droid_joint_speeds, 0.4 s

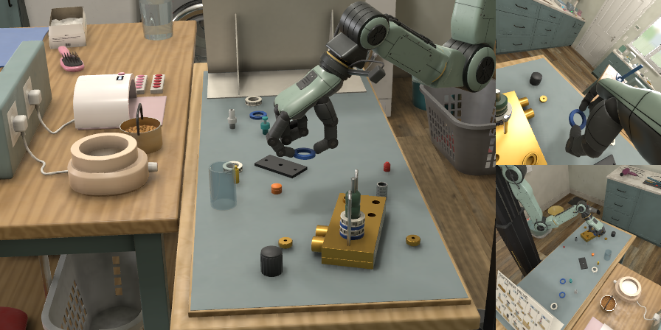R joints -21 5 117 -16 -89 22, 556 147 144, -2 -1 -100, 100 -8 -2, 22, tips 22 28 129, 23 83 130, 8 54 76, -13 51 68. Torso joints 793. Base. Camera 1059 1447 808, -26 -86 -44, -95 31 -3

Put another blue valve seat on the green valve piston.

[-0.52, 0.22, -0.09, -0.27, -0.29, 0.40, 0.94, 0.000, 0.000, 0.000, 0.000, 0.000, 0.000, 0.000, 0.000, 0.000, 0.000, 0.000, 0.000, 0.000, 0.000, 0.000, 0.000]
